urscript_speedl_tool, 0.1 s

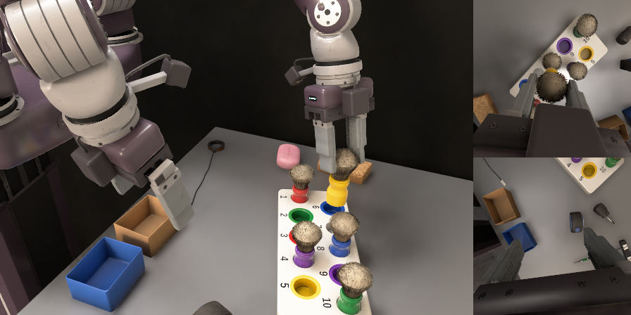R -104 303 394, 19 95 25, 77 1 -63, 94. L 166 345 546, 13 96 -23, -88 0 -48, 47. Camera 545, 0 53 85, 100 0 0

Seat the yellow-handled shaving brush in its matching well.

speedl(in_tool([0.000, 0.000, 0.000, 0.00, 0.00, 0.00]), a=5) # right
rq_move(0) # right
speedl(in_tool([0.118, 0.189, 0.031, 0.00, 0.04, 0.11]), a=5) # left
rq_move(153) # left
